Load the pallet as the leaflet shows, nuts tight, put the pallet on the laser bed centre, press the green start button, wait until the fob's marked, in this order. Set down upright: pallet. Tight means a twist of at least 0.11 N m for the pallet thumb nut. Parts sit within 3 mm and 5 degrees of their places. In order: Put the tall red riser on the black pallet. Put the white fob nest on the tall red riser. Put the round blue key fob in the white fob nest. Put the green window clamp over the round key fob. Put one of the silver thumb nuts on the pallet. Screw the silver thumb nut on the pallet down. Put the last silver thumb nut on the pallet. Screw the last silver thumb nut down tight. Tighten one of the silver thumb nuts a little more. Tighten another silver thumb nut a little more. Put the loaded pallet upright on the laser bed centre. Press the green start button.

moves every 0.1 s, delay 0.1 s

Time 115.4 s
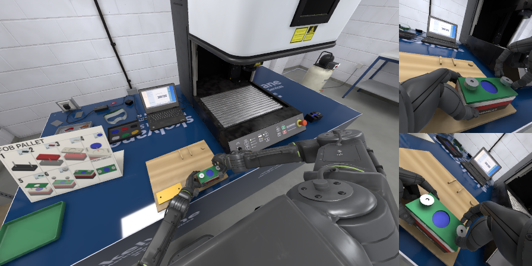C547 R528658340501600498443502582030t513517604i520560605m505560604r491535547l482535543e604574308 L507670329576555536543500410053t513493605i520427606m505427605r491464547l481465543e456628225 E474547

R495495501499451500500e491476518 Lt501485499i499508500m500510499l501500501
R495496498500456501500t500501500 Lt502473495i499514499m500515497r500500501
R497497496500459500500 Lt504458488i499522497m500522494
R499499495500457499500t500502500 Lt505453483i498525495m499525492
R500500495500452499500
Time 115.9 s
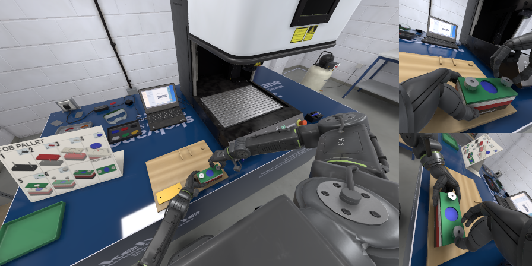C547 R527657340504600499403505523030t513517604i520560605m505559604r491535547l482535543e601565315 L507670329576555536543500410052t513492605i520428606m505428605r491464548l482465543e456628225 E474547

R500501494500447500500i500501501m500501501r500500502l500500501 Lt504457485i498524496m500524493r500500499
R501501495500440500500t499500501r500499503l501498503 Lt503462489i499520498m501521495l500500499
R502501498501435499500t499501501i500498500m500499501r500499508l501498507 Lt502471494i500515499m501516497r500499499
R502502499501432499500t500503500i499496499m500498499e463511522 Lt501480497i500511500m500512498
R501502499501436499500t501516497i499491498m500492498r500500502l500500502 Lt501485498i500508499m500509498
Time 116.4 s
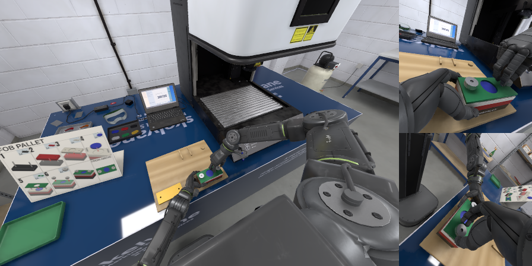C547 R528658339505600505418507443030t513518604i520561606m505560605r491534551l482533546e592568320 L507670329576555536543500410052t513492605i520427605m505428605r491464547l482465543e455628225 E474547

R499501498501474499500t500504500i500496500m500496500r500500501l500500501 Lt500489499i499506500m500508499
R498499498500520499500t501510498i499496499m500496499l500501500 Lt500490500m500507499
R497498497500555499500t502524490i498488496m500490496r500501499l500501499e526493486 Lt501485499i499507500m500509499r500501500
R496497498500567500500t504537481i497482493m499484492r500500497l501500498 Lt502474496i499512499m500513497r500501501l500500501
R494496499500565500500t504533483i498484494m499487493l501500498 Lt503460489i499520497m500521494
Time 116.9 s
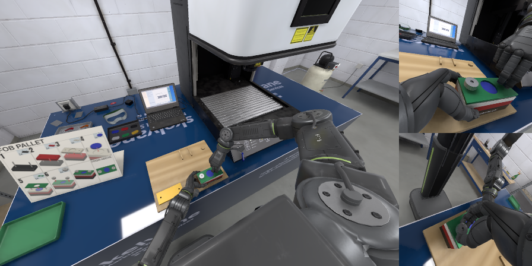C547 R528659338506600506431509428019t513523604i519555605m505555604r491534555l482533549e590570322 L507670329576555536543500410053t512494605i519427605m505428605r492464547l482465543e456628224 E474547

R494495500500558501500t505532485i498483495m500487495r500500498l501500498 Lt505453483i499525496m500525492
R494495501501553501500t505528488i499486496m501492497r500500498l500500498
R495495502501550501500t504523492i499489497m501495499r500500498l500500498e514499488 Lt504456485i499523496m500524493r500499499
R496495503500549502500t503517495i499493498m500498500r500500498l500500498e515511483 Lt503463490i498520498m500520495l500500499
R498496503500550502500t503512497i499495499m501500500r500500498e516521478 Lt501471494i499515499m500516497
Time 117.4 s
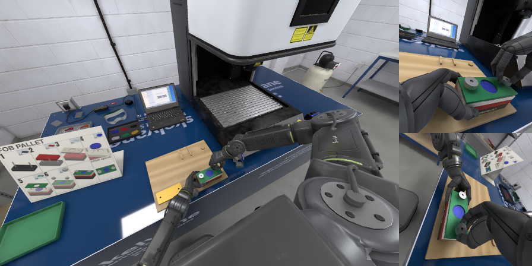C547 R527658339511599499401511510017t512523604i520554605m505552604r492534551l482533546e598566316 L506670328575555536543500410051t513492605i520428605m505428605r492464548l481465543e455628224 E474547

R501497501501557501500t503510497i499498499m501501500r500501498l500501498e514525477 Lt501480497i499511500m500512498
R502499499502564500500t503507498i499499499m500502500 Lt500487499i500507500m501509499
R502500498503569500500t503505499i499499500 Lt500490499i500506500m501507499
R501500497503563501500t502503500i500499500r500501500l500500501 Lt499492499i500505500
R499497498502523501500t500501500i500499500r500500501 Lt500485499i500509500m501509499r500501501l501500501
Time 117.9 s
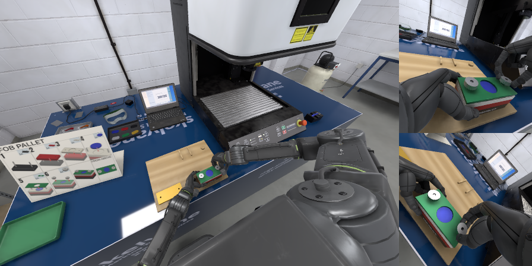C547 R528658339506599491446511583020t513523604i520556605m505555604r492534548l482534544e603576308 L507670329575555536544500410053t513493605i520427605m505427605r492463547l481465543e455628225 E474547

R498496500501477500500t499500500m501500500l500499500 Lt501472495i499515499m500516497
R497495503501447500500t500499500i500501500m501501500r500499500 Lt503458488i499523497m500523494
R497495503501439500500t500498500i500502500m501502500 Lt504453483i498525495m499525492
R497495502501441501500t500498500i500503500m500503500
R496496499501444501500t499498499i500503500m500503500l500501500e493482515 Lt503456485i498524496m500524493r500499499
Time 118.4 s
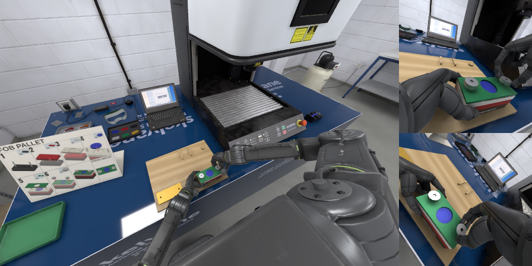C547 R527658340507600493428510569024t513520605i520557605m506556605r492534549l482533544e604574308 L507670329575555536544500410051t513492605i520427605m505428605r492464548l482465543e456628225 E474547

R496497496500446501500t499498499 Lt503463490i499520498m501520495l500500499
R497498495500445501500 Lt502472494i500515499m501516497l500499499
R499500493500442501500t500499500m500501500r500500501l500500501 Lt501481497i500511500m501512498r500500499
R501501494500438501500r500500503l501498502 Lt500487499i500508500m501509499
R503501495499433501500m500501501r500499503l501498503 Lt499490499i500506500m501507499
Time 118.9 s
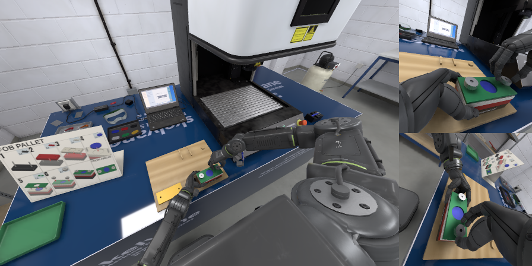C547 R527657339510599502401510490029t512518604i520560605m506559605r492534549l481534544e599570314 L507670329576555536543500410052t513492605i520427605m505427605r492464547l482465543e456628224 E474547

R503501497499430501500t501501501i500499500r500500506l501499505 Lt499491499i500505500
R502502498499428500500t502512498i499494499m499495499r500500503l500500503e461512523 Lt500485499i499508500m500509499r500500501l500501501
R500501498499454500500t501502500i500497500m500498500r500501503l500501503 Lt501473495i499515499m500515497r500501502
R499499499499501499500t500503500m500498500 Lt503459488i498522497m500522494
R497498498499543499500t501515496i499494498m500494498r500500499l500501500 Lt504453484i498525496m500525493r499500500
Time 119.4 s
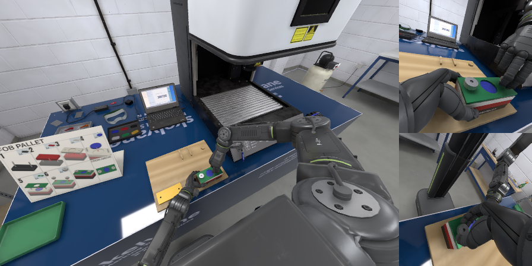C547 R528658338503600508453509412022t514522604i520556605m505557605r492534555l482533549e587575322 L507670328575555536544500410053t512493604i519427605m505428605r492464548l481465543e456628224 E474547

R497497497500565500500t503531487i498485495m499485494r500500497l500500498
R496496497500568500500t505539479i497480492m499481491e530488481 Lt503457486i499523497m500523494
R494495499500563501500t505537480i498483493m499484492r500500498l501500498e523485486 Lt503464490i499519498m500520495r500500499l500500499
R494495502500558501500t504534483i499484494m500484493r500500498l501501498e517488489 Lt502473495i500514499m500515497r500499499l500499499
R495495504500556502500t503530487i499487496m500487495r500500498e515496487 Lt501482498i500510500m500511498
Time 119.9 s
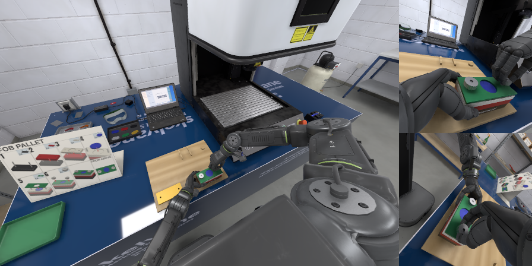C547 R527658339510599502404510474017t513524604i518554604m505554604r492534552l482533548e597571315 L506670328575555536544500410051t512492604i519427605m505428605r491464548l481465543e455628224 E474547

R498495504500555502500t502524490i499490497m500491496r500500498l500500498e516506482 Lt500488499i500507500m500508499
R500496503501557501500t501516495i498495499m499495498r500500498l500500498e515518477 Lt499492499i500505500m501506499
R501497500501561500500t501510497i499497499m500497499r500500498e511525477 Lt499491499i500506500m501507499r500501501l501501501
R502498498502567500500t500506499i499499500m501499500r500500498l500500498 Lt500482498i500511500m501512498l501501502
R503500496502570500500t500504499m501499500r500501499l500501499 Lt501467493i499519498m500519496r500501502
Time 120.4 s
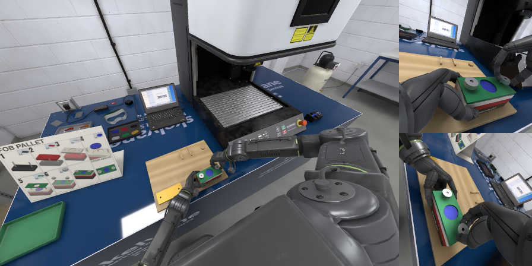C547 R527658340508599493418511557019t513524604i520555605m505555605r492534549l482534545e604575308 L507670329575555537544500410054t513493604i520426605m505427605r491463547l481465543e456628224 E474547

R502501496503565501500t500503499 Lt503454484i498526496m500526493
R502501496502543500500t501504499i499496499m500496499 Lr500500499l500500499
R501501496502521500500t501508498i499494498m499494498r499501500 Lt503455484m500524493
Rt502512497i499492498m499491497 Lt503459487i499522497m499522494
Rt502516495i498490497m499490496r499501499l500500499 Lt502466491i499518498m500519495r500499499
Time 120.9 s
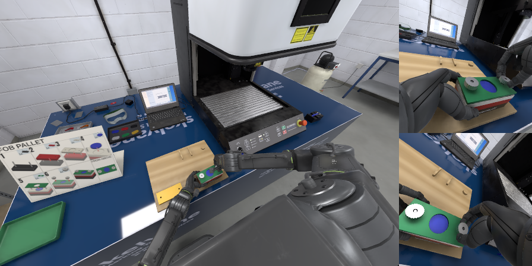C547 R528658339500600491484509598020t513524604i520556605m505557605r492535548l482535544e601586304 L507670329575555536544500410051t513492605i519427605m506428605r491464548l482465543e456628224 E474547

Rt502516495i498489497m500490496r500501499 Lt500475495i500514499m500514497
R501499498499493499500t501510497i499493498m500493498 Lt499484498i500509500m501510499l500499499
R499497501499470499500t500502500i500498500m500499500r500500501l500500501 Lt499488499i500506500m500508499
R498495502500449499500t500499500i500501500m500501500 Lt499491499i500505500m500506499
R497495503500437500500t499499500i500502500m500502500 Ll501500501
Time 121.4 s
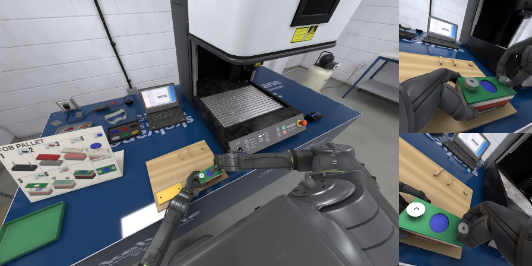C547 R528658339502600491473509596019t514524604i520556605m505556605r491536548l482535543e602584304 L507670329575555536544500410053t513493604i520427605m505427605r491464547l481465542e456628224 E474547

R496495502500436501500t499499500i500503500m500503500e503469514 Lt500482498i500510500m500511498r500501501l501501502
R496495500501439501500t499499499i500503500m500503500e497476516 Lt501469494i499518499m500518496r500501502
R496496498501443501500t499499499 Lt504455485i498526496m500526493r500501501
R498498496501443501500 Lt504454484i498527496
R499499495500440501500i500501500 Lt504455485i498525496r500499499l500500499
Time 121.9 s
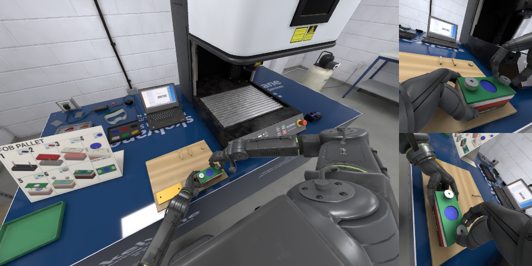C547 R527657340509600497407510535027t513520604i520560605m505560605r491536549l482535544e603573309 L507670329575555536544500410052t513492604i520427606m505428605r491464549l482465544e456628225 E474547

R501499495499436501500 Lt503459487i499523497m500523494
R501500496499432501500 Lt502466491i499518498m500519496r500499498l500499499
R501500497499429501500t499498501i500497500m501498500r500498507l501498506 Lt501475495i499514499m501515497
R501501498499428501500t501509499i499494499m500495499r500498506l501498505 Lt500481497i499511499m501512498
R501502498499439500500t502521494i498488497m500490497r500499502l501499502e465508521 Lt500486499i500508500m501509499
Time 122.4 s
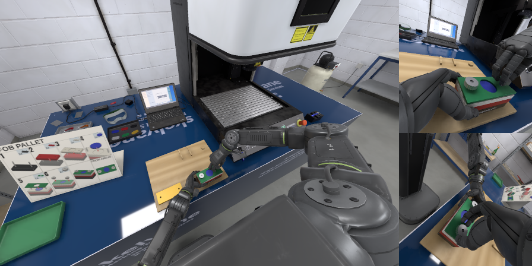C547 R527658339507600506419510442028t513520604i520560605m505560605r491535550l482534545e595576316 L507670329575555536544500410052t513492604i520427605m505428605r492463547l482465543e456628224 E474547

R500501498499482500500t504534485i498483494m499484493r500500498l500500498 Lt499489499i500506500m500507499
R498499498499527499500t504538479i498482493m499482492 Lt499490499
R496498497500558499500r500500498l500500498e527489485 Lt500483499i500509500m500510499r500501501
R495497497500568500500t502537479i497483493m501482492r500500498l501501498 Lt501471495i499515499m500516497l500501501
R494496499500568501500t500533483i497485495m502485493r500500498 Lt503458487i499523497m500523494
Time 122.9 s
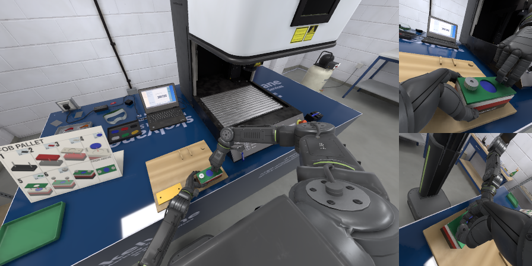C547 R528659339507600506428509432015t517526603i520552604m502554603r491534551l482533546e592577317 L507670328575555536544500410053t512493604i520427605m505427605r492464547l482465543e456628224 E474547

R494496500500565501500t498528487i498489496m501488495r500501498l500501498 Lt504454483i498527495m500526492
R496496502500562501500t496521492i499494498m498492497r500501498e519496483 Lt504455484
R497496503500559502500t495514495i500497499m499496498r500501498l500500498e516507480 Lt503458486i498525496m500525493r500499499l500499499
R499497503501559501500t495509497i500499500m500498499r500501498l500501499e514518476 Lt502464490i499521498m500521495
R501498502501562500500t496506498i500501500m500498499l500501499 Lt501472494i499516499m501517497
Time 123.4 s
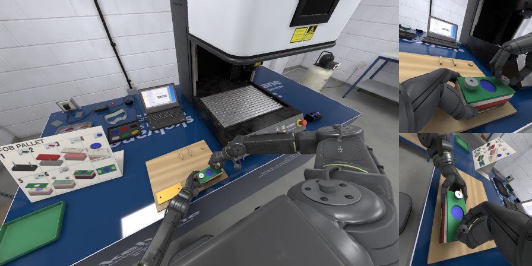C547 R526658339509599497403510524017t514524604i519553604m505555604r492535548l482534544e602574310 L507670329575555536544500410051t513491605i519427605m505427605r492464548l481465543e455628225 E474547

R503499501502566500500t497504499i500502501m501499500r500501499 Lt500481497i500512500m501512498
R503500500502570500500t499507499i500499500m500496499r500501500 Lt499488499i500508500m501509499
R503500499502558500500t500506499m500496499 Lt499491499i500507500m501508499
R502498500502514500500t500501499i500498499m499499499r500499500 Lt499491499
R500496500501468499500t500499500i500499500m499500500r500499500 Lt500483498i499510500m501511498r500501501l501501501
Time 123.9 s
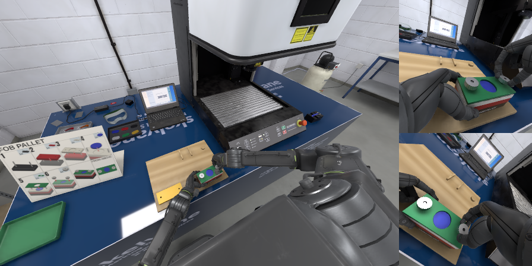C547 R527658340502600491466510593020t512524604i520555605m505557605r492536547l482535543e603586302 L507670329575554537544500410053t513493605i520426606m505427605r492464547l481465542e456628225 E474547

R499496501501440499500t500498500i500501500m500501500 Lt501470494i499517498m500517496
R497495501500433500500t500498500i499501500m500502500 Lt503456485i498525496m500524493
R496496499501435502500t500498500i499502500m500503500 Lt504454483i498526495m499526492
R496496496501438502500m500501500 Lt503455484i498525496m500525493r500499499
R498498495501438502500t499499500 Lt503459487i499523497m500523494
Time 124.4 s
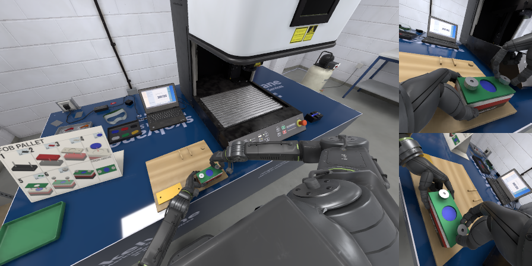C547 R527658340509599495412511547025t512520604i520557605m505559605r492535547l482535543e604577306 L507670329575555537544500410051t513491604i519427605m505428605r492464548l482466543e456628224 E474547

R499499495500436501500 Lt502466491i499519498m500519495l500499499
R501500496499434501500t500498500i500501500r500500502l500500501 Lt500475495i500514499m500515497
R501499497499431501500i501502500m500501500r500499505l501498503e471513521 Lt499484498i500510500m501511499
R502500498499429501500t501502500i500499500m501500500r500499508l501498507 Lt499488499i500508500m501509499
R501501499499427501500t501511498i500494499m500496499r500499505l501498505e460508527 Lt499491499i500506500m501507499
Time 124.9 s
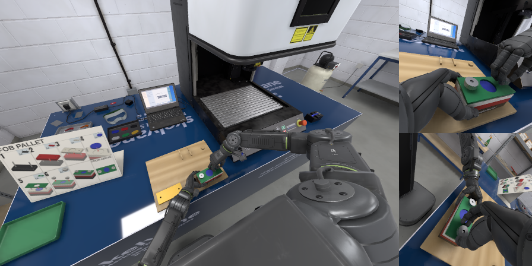C547 R527658339509599505412510453028t512519604i520559605m505559605r492535549l482535544e597579313 L507670329575555537544500410052t513492604i520427605m505427605r492464547l482465542e456628224 E474547

R500501499499454501500t500501500i500498500m500499500r500500504l500499504e471500521 Lt499489499i499507500m501508499
R498499499499501500500t500503500i500499500m500499500r500500501 Lt500480498i499511500m500512498r500501501l500501501
R497498498500543500500t500517495i499493498m500494498r500500499l500500499 Lt501467493i499518498m500518496
R497497497500564500500t503533486i498485494m499486494r500500497 Lt504454484i499525496m499525493
R496496498500569501500t505540478i498481492m499482491l501500498e531484482 Lt504454483i498526495
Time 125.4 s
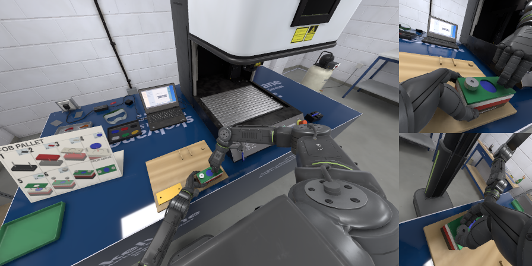C547 R528659339506600507437509423022t513521604i519554605m505557604r492534555l482532550e591579317 L507670328575555536544500410052t513492604i520427605m505428605r492464548l481465543e456628224 E474547

R495495499500567501500t505537481i498484494m499485493r500500498l501500498 Li498525496r499499499
R494495500500564501500m500484494r500500498 Lt503459487i498523497m500523494l500499499
R495495502500561502500t505532485i497486495m500486495r500500498l500500498 Lt502466491i499519498m501519495
R497495504501559502500t504526489i498489496m501490496r500500498l500500498e514508481 Lt501475495i500514499m501515497r500500499
R500496503501560502500t503519494i499493498m500493498r500500498e512520476 Lt500482498i500511500m501511498
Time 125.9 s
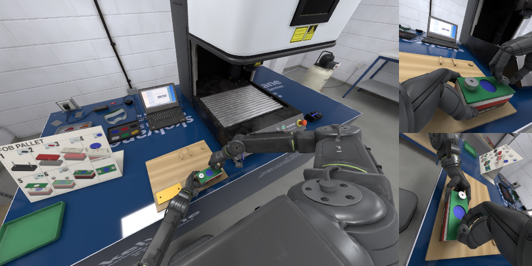C547 R527658339511599498402511514017t512524604i520552604m505554604r492534551l483533547e601573311 L507670329575555536544500410051t513491604i519427605m505428605r491464547l481465543e455628224 E474547

R502497501502564501500t501514496i499496499m500496499r500500498l500501498 Lt499487499i500508500m501509499
R503499499502568500500t500509498i499498499m500498499r500500498 Lt499491499i500506500m501507499
R503501497502571500500t500505499i499498499m500498499r500501498 Lr500500501
R502501497502557500500t499502499i499498499m500498499r499501499l500501500 Lt500483498i499510500m500511498l501501501
R502500497502533500500t500504499i499496499m500496499r499502500 Lt501469493i499517498m500517496r500501502l501501502
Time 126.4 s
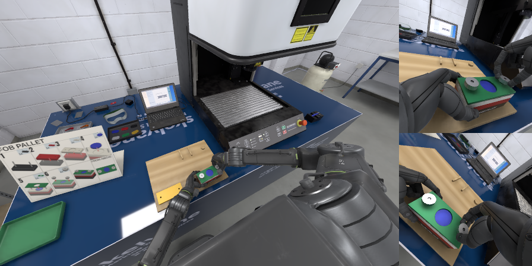C547 R527658340504599491457510590019t513524604i520555605m505557605r492534548l482533544e604585302 L507670329576555536544500410054t513493604i520427605m506427605r491464547l481465542e456628224 E474547

Rt500509498i499492498m500494498 Lt503455485i498525496m499524493
Rt501517495i499488497m500490497 Lt504453484i498526496m500525493r500500499l500499500
Rt502524491i498485495m500487495 Lt503455485i498524496m500524493r500499499
Rt501521492i498487496m500488495r500500499l500501499 Lt503461488i499521497m500521494
R500499499500485499500t500510497i498494498m500495498 Lt501469493i499516498m500517496r500499499l500500499
